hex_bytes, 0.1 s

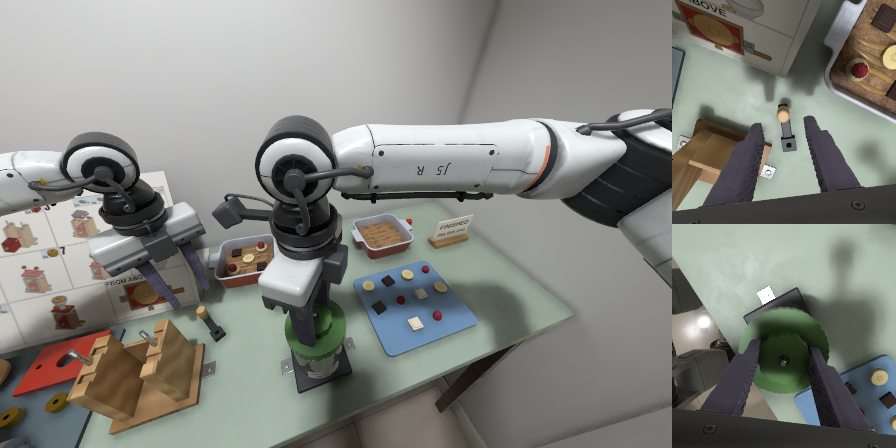R -33 334 184, 0 100 -1, 31 1 95, 51. L -283 368 260, -1 100 0, 66 1 75, 44. Base. Camera 1317, 0 62 79, 100 0 0

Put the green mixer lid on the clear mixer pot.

8037F7841800800800AE5800800800800800800A7C800800800
